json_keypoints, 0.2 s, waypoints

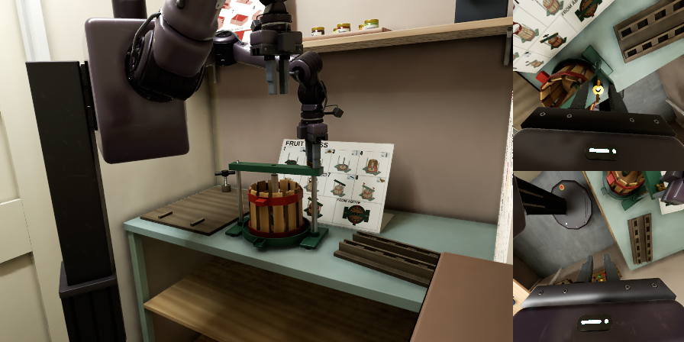R 333 -143 481, 0 0 -100, 99 12 0, 20. L 538 22 255, 0 0 -100, -20 -98 0, 37. Base. Camera -75 -865 495, 42 88 -23, 90 -44 -5
{"right": {"points": [333.1, -143.8, 601.1, 313.5, -145.7, 481.1, 353.0, -141.0, 481.2]}, "left": {"points": [537.6, 22.1, 374.6, 532.0, -5.9, 254.6, 543.2, 50.0, 254.6]}, "base": [0.0, 0.0, 0.000]}

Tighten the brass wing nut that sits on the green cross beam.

{"right": {"points": [333.3, -143.6, 601.1, 313.6, -145.5, 481.1, 353.2, -140.8, 481.2]}, "left": {"points": [538.2, 22.1, 374.7, 536.2, 12.3, 254.7, 540.1, 32.0, 254.7]}, "base": [0.0, -0.1, 0.000]}
